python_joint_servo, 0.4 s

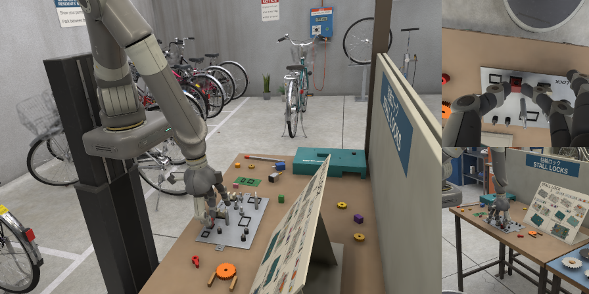R joints 45 36 31 139 -81 19 -51, 414 -82 39, 9 1 -100, -21 98 -1, 14, tips 0 -19 175, 30 95 176, 0 18 178, -30 95 176. Torso joints 851. Base. Camera 874 -759 599, -47 80 -38, 88 47 -10
arm.servo_j([0.780, 0.635, 0.549, 2.427, -1.420, 0.328, -0.882])
arm.gripper.move(0.014)
arm.move_thumb(0.000, -0.019, 0.175)
arm.move_index(0.030, 0.095, 0.176)
arm.move_middle(0.000, 0.018, 0.178)
arm.move_ring(-0.030, 0.095, 0.176)
torso.move(0.851)
base.move(0.000, 0.000, 0.000)

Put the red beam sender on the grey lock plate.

arm.servo_j([0.795, 0.626, 0.517, 2.447, -1.482, 0.242, -0.812])
arm.gripper.move(0.001)
arm.move_thumb(0.000, -0.015, 0.174)
arm.move_middle(0.000, 0.010, 0.175)
